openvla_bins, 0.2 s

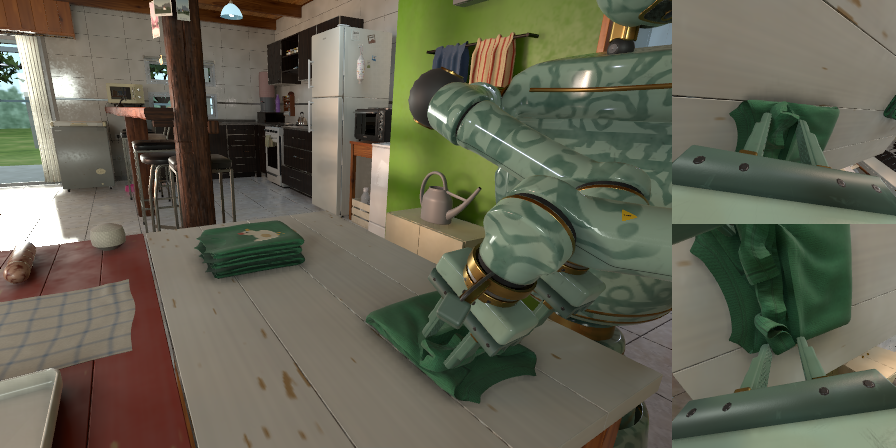R 259 136 547, -22 77 60, -45 -62 64, 36. L 139 154 483, -24 74 63, -45 -66 60, 36. Base. Camera 338, 2 -96 -29

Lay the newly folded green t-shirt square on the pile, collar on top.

129 119 124 118 129 124 84 129 118 123 116 129 123 83 128 128 128
